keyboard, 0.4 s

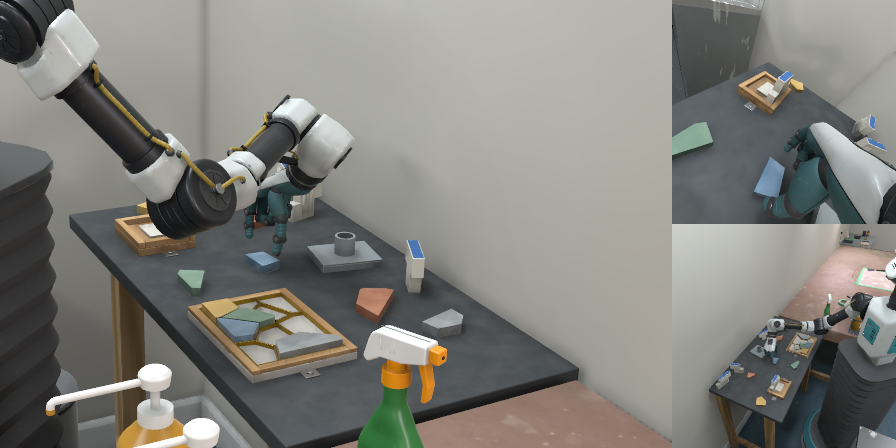R -94 714 1765, -14 98 -10, -59 0 81, 47, tips 15 4 125, 15 89 125, 6 44 74, -10 40 66, -22 39 60. Camera 764, 2 36 93, 100 -4 0

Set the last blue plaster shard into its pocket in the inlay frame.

> s1
